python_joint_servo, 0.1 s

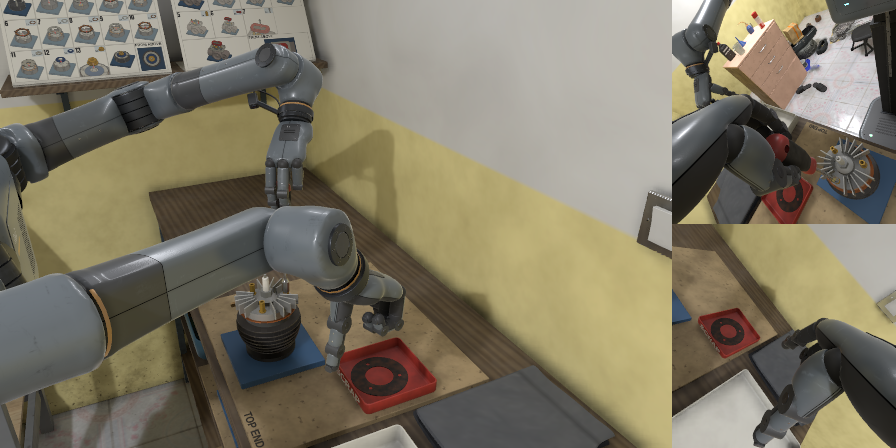R joints 108 114 -107 129 94 -46 16, 518 -342 282, 0 1 -100, 94 35 0, 71, tips 17 -13 122, 29 105 124, 6 43 74, -13 40 66. L joints 91 45 -59 78 130 -92 -64, 549 14 349, -1 1 -100, 55 83 0, 29, tips 17 -24 123, 26 -73 125, 6 -67 123, -13 -42 57. Torso joints 720. Base. Camera 223 -862 738, 40 81 -43, 89 -45 -2
right.servo_j([1.887, 1.982, -1.874, 2.246, 1.643, -0.809, 0.277])
right.gripper.move(0.071)
right.move_thumb(0.017, -0.013, 0.122)
right.move_index(0.029, 0.105, 0.124)
right.move_middle(0.006, 0.043, 0.074)
right.move_ring(-0.013, 0.040, 0.066)
left.servo_j([1.588, 0.781, -1.037, 1.364, 2.270, -1.609, -1.110])
left.gripper.move(0.029)
left.move_thumb(0.017, -0.024, 0.123)
left.move_index(0.026, -0.073, 0.125)
left.move_middle(0.006, -0.067, 0.123)
left.move_ring(-0.013, -0.042, 0.057)
torso.move(0.720)
base.move(0.000, 0.000, 0.000)

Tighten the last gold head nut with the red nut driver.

right.servo_j([1.888, 1.984, -1.874, 2.246, 1.645, -0.810, 0.276])
right.move_middle(0.006, 0.043, 0.075)
left.servo_j([1.593, 0.955, -1.106, 1.611, 2.201, -1.307, -0.718])
left.gripper.move(0.038)
left.move_thumb(0.017, -0.019, 0.123)
left.move_index(0.026, -0.076, 0.125)
left.move_middle(0.006, -0.073, 0.124)
left.move_ring(-0.014, -0.041, 0.060)
